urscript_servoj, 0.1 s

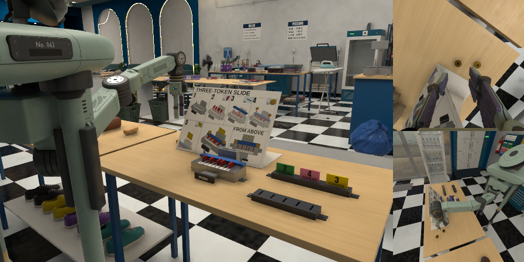R joints -10 110 92 34 78 105 -122, 894 -89 147, 0 1 -100, 99 12 0, 44. Torso joints 572. Base. Camera -380 -508 415, 94 24 -26, 24 -97 -3
servoj([-0.1766, 1.9136, 1.6040, 0.5921, 1.3555, 1.8382, -2.1248])
rq_move(161)
set_torso([0.572])
set_base([0.000, 0.000, 0.0000])

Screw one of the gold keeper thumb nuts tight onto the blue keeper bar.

servoj([-0.2354, 1.8709, 1.5988, 0.7092, 1.3491, 1.7801, -2.1894])
